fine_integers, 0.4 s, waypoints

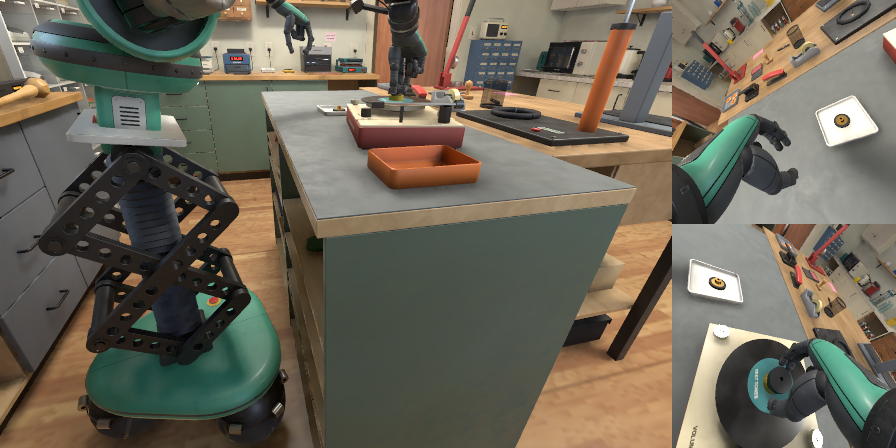R 578 -145 967, -1 1 -100, 81 59 -1, 52, tips 15 13 124, 24 80 125, 7 80 125, -10 40 65, -22 40 58. L 500 297 1048, -1 0 -100, -100 0 1, 35, tips 15 -22 124, 24 -72 125, 6 -72 125, -10 -40 66, -21 -39 60. Base. Camera 18 -861 1057, 42 78 -47, 88 -47 1
57840,-14538,96739,-14138,-27879,26,5170,1513,1340,12439,2364,8021,12503,654,7999,12544,-1001,4047,6491,-2150,3956,5835,49955,29727,104849,22148,-22142,-85,3497,1532,-2187,12412,2357,-7153,12529,584,-7215,12511,-989,-4006,6626,-2142,-3912,5959,0,0,0

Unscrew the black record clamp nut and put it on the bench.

57755,-14534,96821,-23683,-20341,55,5143,1509,1270,12459,2382,7992,12495,662,7975,12559,-1001,4047,6591,-2150,3977,5938,49975,29736,104868,22148,-22147,-79,3502,1545,-2170,12414,2351,-7132,12539,581,-7234,12517,-994,-4013,6653,-2109,-3890,6009,-10,-12,-1
